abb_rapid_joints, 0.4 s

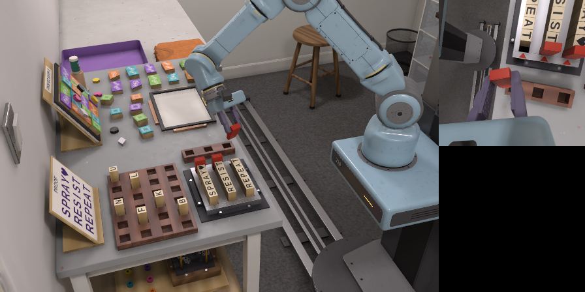R joints 28 38 7 97 -2 86 10, 509 -103 86, -22 56 -80, 93 37 0, 27. Torso joints 504. Base. Camera 779 939 794, -18 -79 -58, -97 25 -3
MoveAbsJ [28.3,38.5,7.4,97.5,-2.5,86.3,9.6], vmax, fine, tool0;
g_MoveTo 26.8;
Set_torso [504.1];
Set_base [0.0,0.0,0.0];

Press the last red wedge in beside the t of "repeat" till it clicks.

MoveAbsJ [33.4,42.3,11.4,98.6,12.6,93.5,9.1], vmax, fine, tool0;
g_MoveTo 0.0;
Set_base [0.1,-0.1,0.0];
